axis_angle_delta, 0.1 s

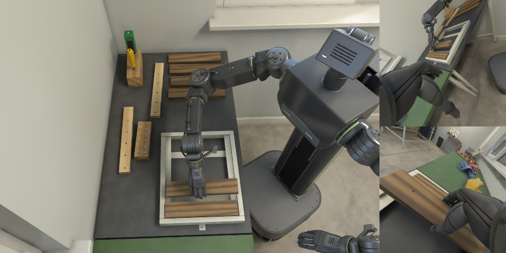R 507 -45 849, -13 7 -99, 50 87 -1, 54, tips 13 8 105, 18 74 106, 4 75 105, -10 75 102, -23 73 91. L 331 342 956, 0 0 -100, -50 87 0, 81, tips 13 10 103, 18 -89 104, 3 -90 105, -11 -90 102, -24 -88 86. Base. Camera 792 322 1993, -28 -46 -84, -85 53 0

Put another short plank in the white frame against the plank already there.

right position: -0.2 -0.3 -0.8; rotation: -0.51 -0.65 0.56 0.9; gripper: 3.9; thumb: 0.1 2.9 -0.6; index: 0.0 -1.8 -0.1; middle: 0.0 -0.8 -0.1; ring: 0.0 -0.5 0.0; little: 0.0 0.0 0.0
left position: 0.0 0.0 0.0
base: 0.0 0.0 0.0
